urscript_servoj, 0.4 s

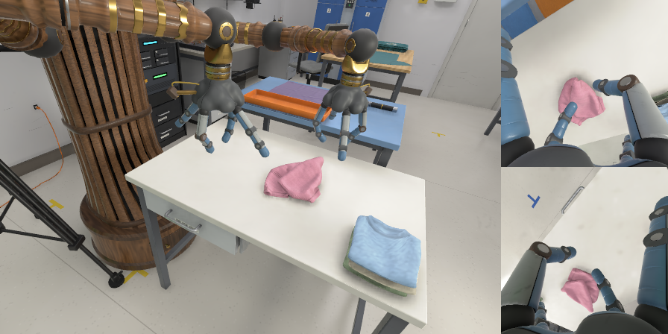R joints 35 106 -94 106 -75 82 154, 640 -82 876, -1 0 -100, -10 99 0, 50, tips 0 -35 179, 143 0 160, 0 35 179, -146 0 157. L joints 28 90 -83 59 86 -95 -122, 873 231 846, 0 -1 -100, 90 44 0, 51, tips 0 35 179, 146 0 157, 0 -35 179, -146 0 157. Torso joints 112. Base. Camera 1063 -553 1231, -45 69 -57, 81 58 6
servoj([0.6084, 1.8574, -1.6457, 1.8559, -1.3120, 1.4240, 2.6875]) # right
rq_move(190) # right
set_thumb([0.000, -0.035, 0.179]) # right
set_index([0.143, 0.000, 0.160]) # right
set_middle([0.000, 0.035, 0.179]) # right
set_ring([-0.146, 0.000, 0.157]) # right
servoj([0.4832, 1.5664, -1.4465, 1.0376, 1.5072, -1.6666, -2.1319]) # left
rq_move(189) # left
set_thumb([0.000, 0.035, 0.179]) # left
set_index([0.146, 0.000, 0.157]) # left
set_middle([0.000, -0.035, 0.179]) # left
set_ring([-0.146, 0.000, 0.157]) # left
set_torso([0.112])
set_base([0.000, 0.000, 0.0000])

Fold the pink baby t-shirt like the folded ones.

servoj([0.4932, 1.8249, -1.6912, 1.7443, -1.3408, 1.4097, 2.6883]) # right
rq_move(189) # right
set_index([0.146, 0.000, 0.157]) # right
set_middle([0.000, 0.035, 0.178]) # right
servoj([0.4583, 1.5665, -1.4336, 0.9914, 1.4875, -1.6797, -1.8950]) # left
set_ring([-0.147, 0.000, 0.157]) # left
set_base([0.000, 0.000, 0.0004])
